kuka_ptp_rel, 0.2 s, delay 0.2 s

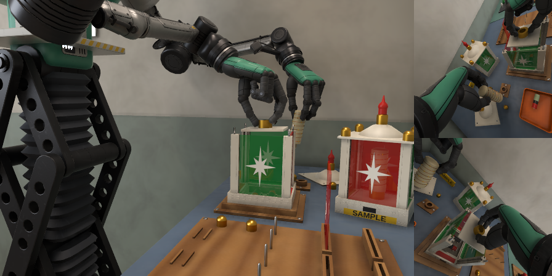R joints 40 9 -80 95 -8 -88 74, 422 76 981, 20 -13 -97, 98 5 19, 20, tips 15 29 124, 24 64 125, 6 63 125, -10 42 56, -22 42 51. L joints 15 38 -11 90 62 -69 -38, 483 278 981, -2 1 -100, -70 71 2, 23, tips 15 -27 124, 24 -66 125, 6 -65 125, -10 -42 56, -22 -41 51. Torso joints 451. Base. Camera 523 -604 1028, -31 94 -13, 95 31 0

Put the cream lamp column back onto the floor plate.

R: PTP_REL {A1 -1.21, A2 -1.15, A3 -1.82, A4 -5.56, A5 -1.71, A6 4.14, A7 2.90}
R: GRIP(5.0)
L: PTP_REL {A1 0.02, A2 0.04, A3 0.00, A4 0.18, A5 -0.04, A6 -0.10, A7 0.16}
L: GRIP(8.0)
SET_torso({t1 -0.9})
